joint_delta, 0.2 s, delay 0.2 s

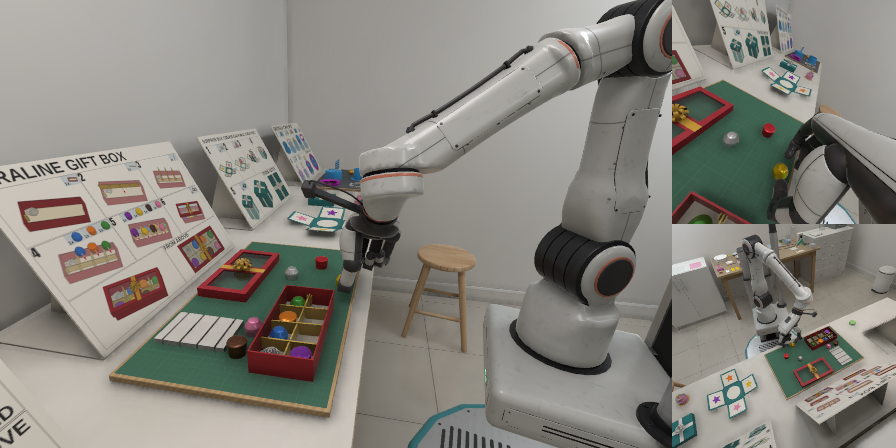R joints -34 -4 127 -64 80 112, 476 101 21, 19 5 -98, 23 -97 -1, 22, tips 23 36 154, 24 98 156, 9 61 105, -14 57 93, -30 56 84. Torso joints 323. Base. Camera 280 673 358, 34 -88 -33, -93 -37 3

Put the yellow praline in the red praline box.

R500502502500495504494t501507500i501495500m500500500r500500500l500500500 B500500500
